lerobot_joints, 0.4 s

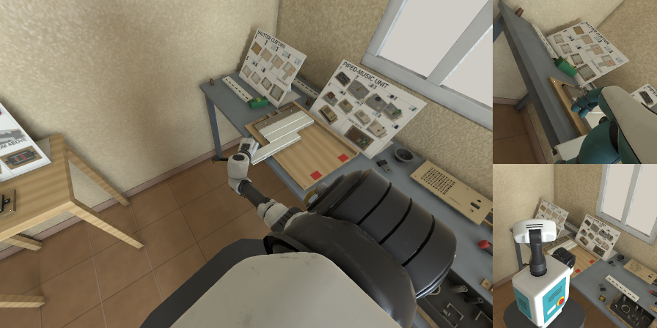R joints 7 12 64 -59 -49 85, 478 -455 828, 17 -43 -89, 56 -70 45, 72, tips 15 3 124, 23 91 126, 6 91 126, -10 40 66, -21 39 59. Torso joints 449. Base. Head -42 54. Camera 45 -53 1542, 44 -39 -81, -67 -74 0
{"j1.pos": 7.3, "j2.pos": 11.9, "j3.pos": 63.8, "j4.pos": -59.0, "j5.pos": -49.2, "j6.pos": 84.9, "grip.pos": 75, "thumb_x.pos": 14.9, "thumb_y.pos": 3.3, "thumb_z.pos": 124.4, "index_x.pos": 23.4, "index_y.pos": 90.5, "index_z.pos": 125.6, "middle_x.pos": 6.4, "middle_y.pos": 90.5, "middle_z.pos": 125.5, "ring_x.pos": -9.9, "ring_y.pos": 40.0, "ring_z.pos": 66.0, "little_x.pos": -21.0, "little_y.pos": 39.2, "little_z.pos": 59.4, "t1.pos": 449.4, "forward.pos": 0.0, "left.pos": 0.0, "turn_left.pos": 0.0, "pan.pos": -41.9, "tilt.pos": 54.1}

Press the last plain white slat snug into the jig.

{"j1.pos": 7.7, "j2.pos": 20.8, "j3.pos": 58.6, "j4.pos": -52.6, "j5.pos": -42.9, "j6.pos": 86.9, "grip.pos": 75, "thumb_x.pos": 15.3, "thumb_y.pos": 3.3, "thumb_z.pos": 124.4, "index_x.pos": 23.4, "index_y.pos": 90.5, "index_z.pos": 125.6, "middle_x.pos": 6.4, "middle_y.pos": 91.3, "middle_z.pos": 125.5, "ring_x.pos": -10.0, "ring_y.pos": 40.2, "ring_z.pos": 65.5, "little_x.pos": -21.5, "little_y.pos": 39.2, "little_z.pos": 58.7, "t1.pos": 449.4, "forward.pos": 0.0, "left.pos": 0.0, "turn_left.pos": 0.0, "pan.pos": -41.9, "tilt.pos": 54.1}
